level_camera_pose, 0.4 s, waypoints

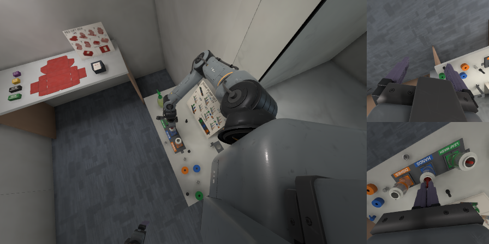R -90 889 364, -4 100 -1, -19 0 98, 6. L -194 757 -264, 0 100 0, 18 0 98, 94. Base. Head -80 66. Camera 1072, 0 91 41, 100 0 0
R478722341496600499481500598006 L452689184500600500518500598094 B500500500 E500500

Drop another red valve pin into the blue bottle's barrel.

R477729341500600500481500598022 E501500
